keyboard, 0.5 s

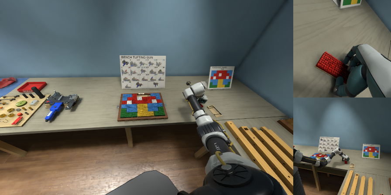R 449 588 572, 0 100 0, 91 0 42, 21, tips 17 22 106, 17 71 108, 6 44 74, -10 40 66, -22 39 59. Base. Head -26 38. Camera 600, 3 69 72, 100 -4 0

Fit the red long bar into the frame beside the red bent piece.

> r10 s1 x15 thumb 0 2 0 index 1 -3 -1 middle 0 0 -4 ring 0 0 -4 little 1 0 -3
